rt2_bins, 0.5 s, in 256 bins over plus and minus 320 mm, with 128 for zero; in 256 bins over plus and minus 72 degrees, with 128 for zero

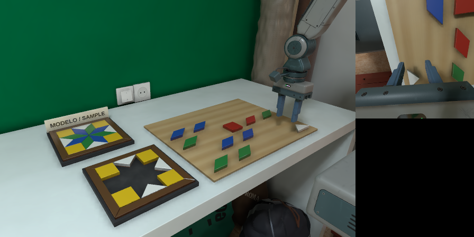R 431 -115 76, -1 0 -100, 100 -3 -1, 45. Base. Camera 14 617 418, 75 -52 -42, -57 -82 0

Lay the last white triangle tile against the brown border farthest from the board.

0 124 103 124 128 128 130 151 128 128 128
